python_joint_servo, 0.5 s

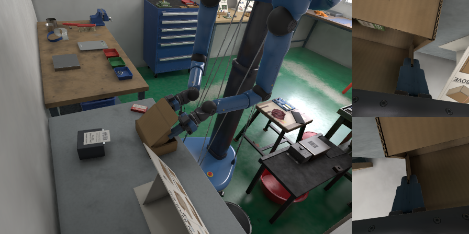R joints -46 -9 93 -73 -56 88, 495 -38 916, 94 -16 -29, 18 98 5, 2. L joints -10 -16 107 -6 -29 10, 523 148 911, 87 -10 -48, 9 99 -5, 2. Torso joints 747. Base. Camera 975 703 1621, -50 -59 -64, -81 57 11
right.servo_j([-0.807, -0.149, 1.627, -1.280, -0.976, 1.532])
right.gripper.move(0.002)
left.servo_j([-0.176, -0.280, 1.860, -0.105, -0.514, 0.182])
left.gripper.move(0.002)
torso.move(0.747)
base.move(0.000, 0.000, 0.000)

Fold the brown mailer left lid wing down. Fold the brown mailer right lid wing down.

right.servo_j([-0.839, -0.142, 1.518, -1.463, -0.988, 1.732])
right.gripper.move(0.000)
left.servo_j([-0.182, -0.304, 1.782, -0.188, -0.318, 0.264])
left.gripper.move(0.000)
